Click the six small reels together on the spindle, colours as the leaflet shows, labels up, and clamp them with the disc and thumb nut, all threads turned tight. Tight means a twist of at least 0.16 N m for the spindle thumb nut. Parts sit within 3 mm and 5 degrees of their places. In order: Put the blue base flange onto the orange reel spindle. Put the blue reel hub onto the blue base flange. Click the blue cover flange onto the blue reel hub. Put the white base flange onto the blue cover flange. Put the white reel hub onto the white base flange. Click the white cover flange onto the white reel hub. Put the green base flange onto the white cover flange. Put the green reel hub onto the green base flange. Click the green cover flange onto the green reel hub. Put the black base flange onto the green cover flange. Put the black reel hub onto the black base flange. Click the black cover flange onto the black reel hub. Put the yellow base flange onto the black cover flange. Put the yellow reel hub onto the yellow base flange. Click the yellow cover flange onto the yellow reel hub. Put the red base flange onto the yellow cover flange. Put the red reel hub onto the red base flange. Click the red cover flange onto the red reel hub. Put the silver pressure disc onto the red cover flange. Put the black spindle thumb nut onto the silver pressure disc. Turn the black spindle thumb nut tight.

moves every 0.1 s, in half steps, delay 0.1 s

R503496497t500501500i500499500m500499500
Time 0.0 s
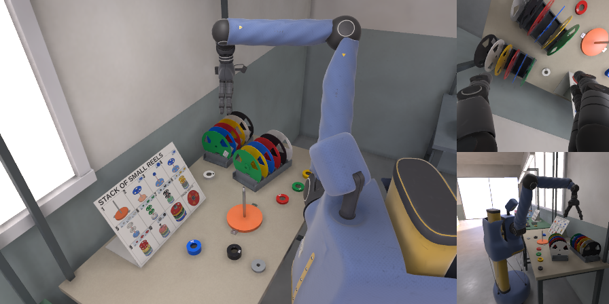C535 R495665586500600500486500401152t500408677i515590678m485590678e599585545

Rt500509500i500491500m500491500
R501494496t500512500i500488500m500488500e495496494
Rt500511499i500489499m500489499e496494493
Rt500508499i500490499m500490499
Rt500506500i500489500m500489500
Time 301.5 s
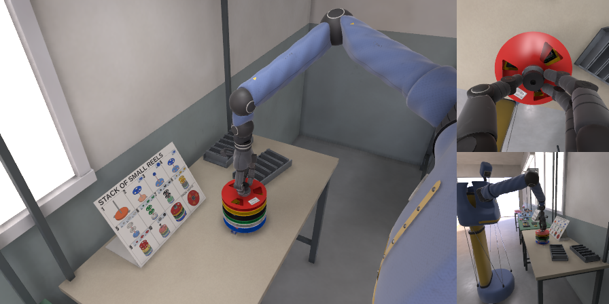C535 R507710494500600500527500596035t500471677i515529678m485528678e592578542

R501498498499438502500t500499500i500496500m500496500
R501496498500476500500t500503499i500499500m500499500
Rt500509497i500495499m500496499
Rt500514495i500492497m500493497
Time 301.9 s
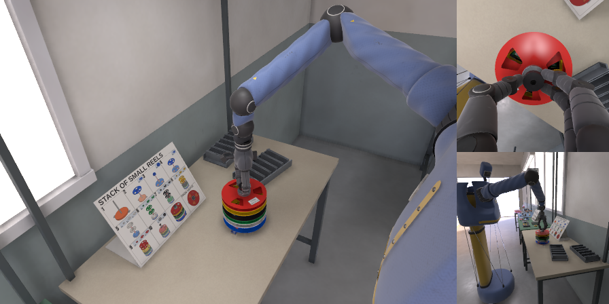C535 R507710494500600499490501599031t500472677i515525678m485526678e592575541

R501496496500504500500t500515495i500491497m500491497
R501496498502536501500i500491497
R501496498502574501500
R501496498500594500500m500491498
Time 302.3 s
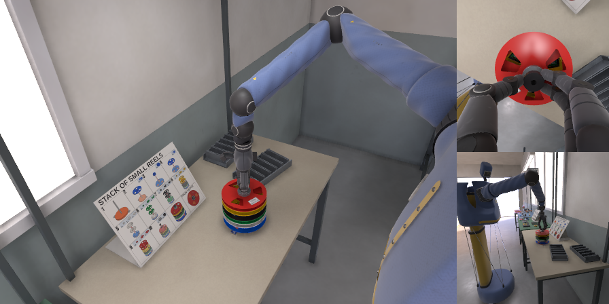C535 R507711494500600500508500600029t500474676i515524677m485526677e591576542

R501496498500598500500e507522506
R501496498500598500500
R500496500500598500500
R500496500500598500500e508520507
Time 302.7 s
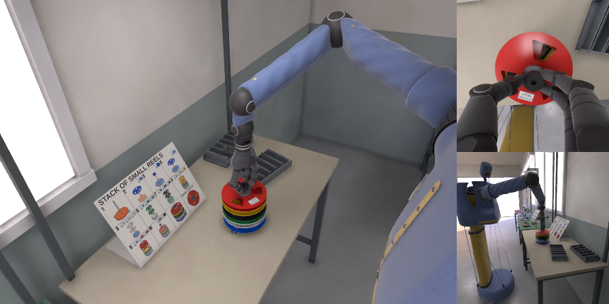C535 R507711494500600500571500570029t500473676i515524677m485526678e593580543

R500496500500598500500
R500496500501598498500
R500496500501598498500e507518506
R501496498500598500500
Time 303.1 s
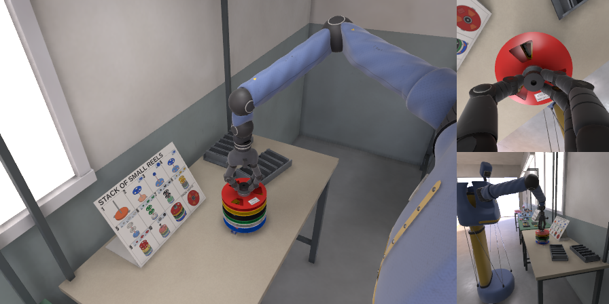C535 R507711494500600500600500506028t500474676i515524677m485526678e594585544

R502496499500596500500
R502496501500598500500e507518504
R502496501500598500500
R502496499501598498500
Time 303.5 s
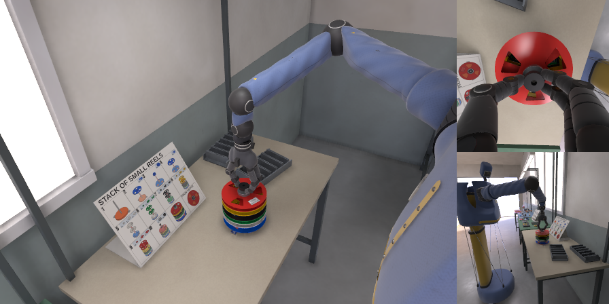C535 R507711495500600500579500439028t500474676i515524677m485526678e595588545

R502496499501598498500e503516503
R502496499500598500500
R502496499500598500500m500489496
R502496499501598498500e505518504
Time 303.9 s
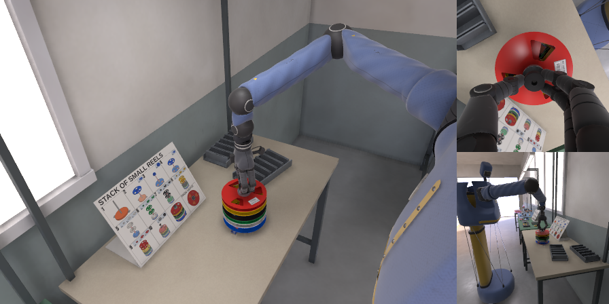C535 R507711495500600500519500402028t500474676i515524678m485526678e596591545

R503496497501598498500
R503496497500596500500e506514502
R503496497500598500500
R503496497500598500500
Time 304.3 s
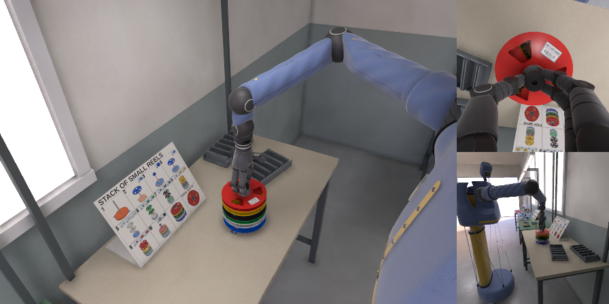C535 R508711495500600500458500409028t500475676i515525678m485527678e597595546

R501496496501598498500e503514503
R501496496501598498500
R501496498500598500500
R501496498500598500500e509516505
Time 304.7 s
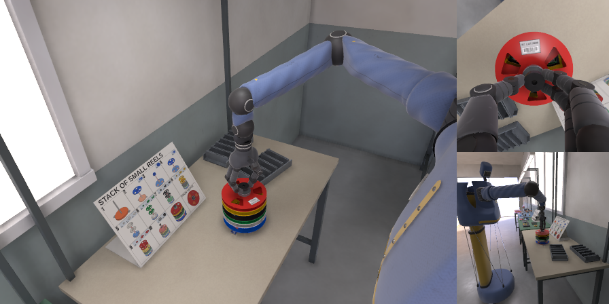C535 R508711494500600500405500468028t500475676i515525678m485526678e597598546

R501496498500598500500t500507498i500494498m500493498
R501496498500598500500t500501500i500499500m500499500
R501496498500592500500t500499500i500501500m500501500e505514504
R501496498500558500500t500498500i500503500m500503500
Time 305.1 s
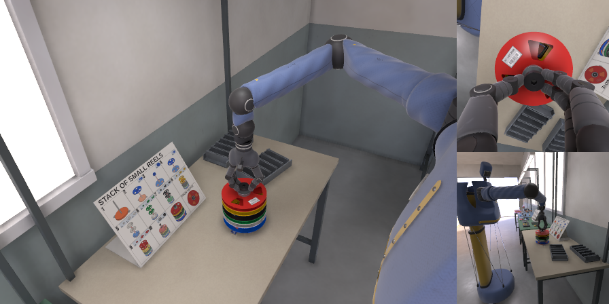C535 R508711494500600499407500537030t500473677i515525678m485527678e598601546

R501496498500522500500t500497500i500504500m500504500
Rm500502500
hold
Rt500499500i500501500
Rt500499500i500501500
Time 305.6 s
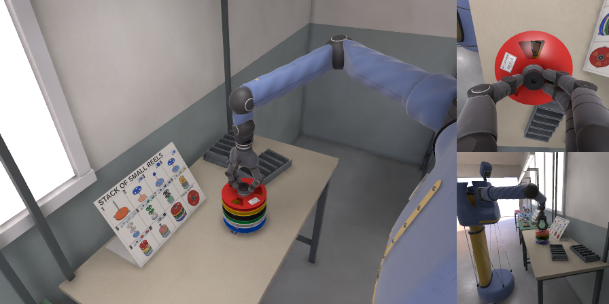C535 R508711494500600499415500553037t500470677i515529678m485530678e599602547

R501498498500478500500t500499500
R501498498500440500500t500499500
R501498498502412501500t500499500m500501500e499488502
R501496498502402501500
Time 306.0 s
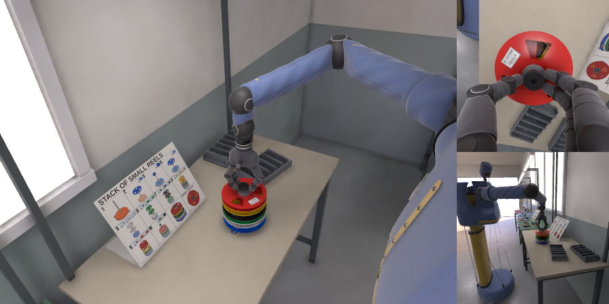C535 R508711494500600499404500527039t500469677i515530678m485530678e598601547

R501496498502402501500
R501498498500402500500e500488500
R501498498500402500500
R499496498500402500500
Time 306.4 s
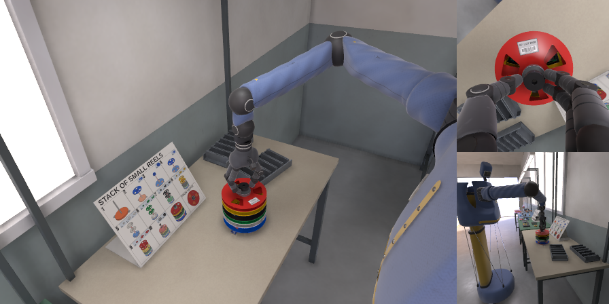C535 R508711494500600500406500465040t500468677i515530678m485531678e598598546

R499496498500402500500e498488499
R501498498502402501500
R499496498501404502500e497486497
R499496498500404500500
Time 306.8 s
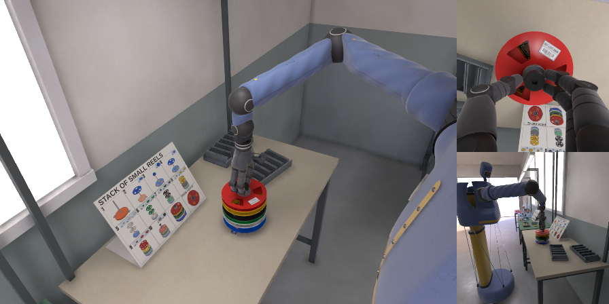C535 R508711495500600500461500408040t500468677i515530678m485531678e597595546

R499496498500402500500
R499498496500402500500e498488499
R499498496501402502500
R499496496501402502500e499482498
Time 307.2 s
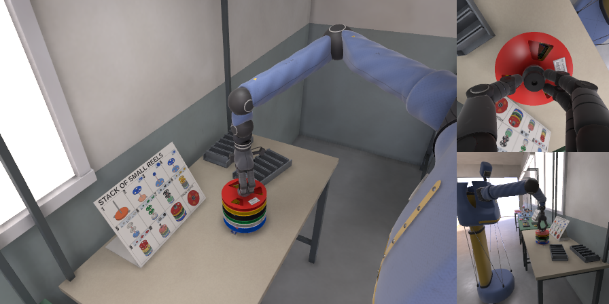C535 R507711495500600500530500405040t500468677i515530678m485531678e596592545

R501496496500402500500
R501496496500404500500
R499496496500404500500e500486500
R501498496502402501500
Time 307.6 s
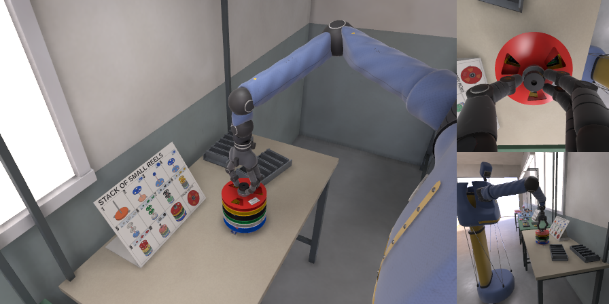C535 R507711495500600500585500448040t500468677i515530678m485531678e595588545

R499498496502402501500
R502498494499402502500e501484498
R501496496499402502500
R501494496500402500500
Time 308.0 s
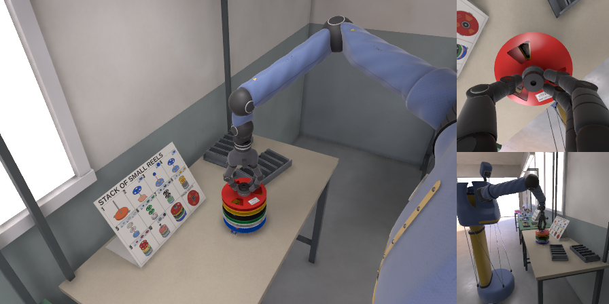C535 R507711494500600500598500518040t500468677i515530678m485531678e594585544

R502496494502402501500
R500496494500402500500e497484497
R501498496500404500500
R501498496500404500500t500504500i500497500m500497500e499480498
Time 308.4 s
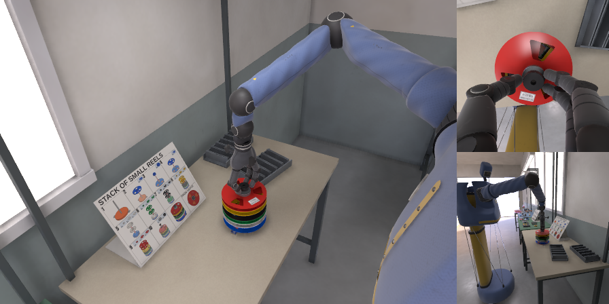C535 R507711494500600500569500572040t500468677i515530678m485531678e593581543

R503498497499402502500t500505500i500495500m500496500
R502496499499402502500t500505500m500496500
R502498499502428501500t500500499i500495500m500496500
R501496498502466501500t500499500i500500499m500496500
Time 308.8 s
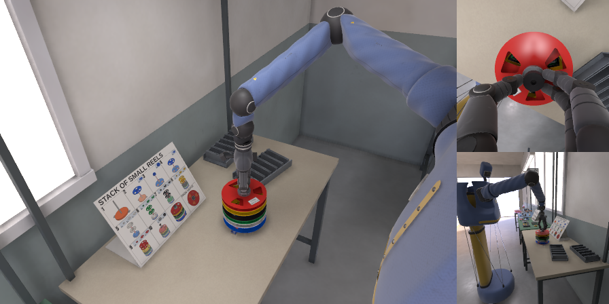C535 R507711494500600499505501600033t500472677i515527678m485528678e592577542

R501496496500492500500i500501500m500496500
Rt500503500i500498500m500499500
Rt500506498i500495499m500498499
R499496496500526500500t500507498i500494499m500497499e498504499
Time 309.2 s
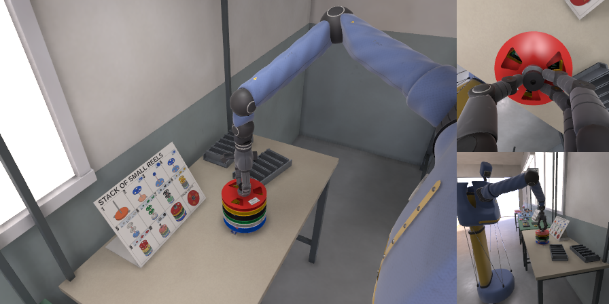C535 R508711494500600500490500599031t500472677i515526678m485525678e592576542

R499498498500566500500t500507497i500493498m500495498
R499496498500592500500t500508497i500492498m500494498
R499496498500600500500t500510497i500491497m500493498e507522506
R499496498500600500500t500512497i500490497m500492498
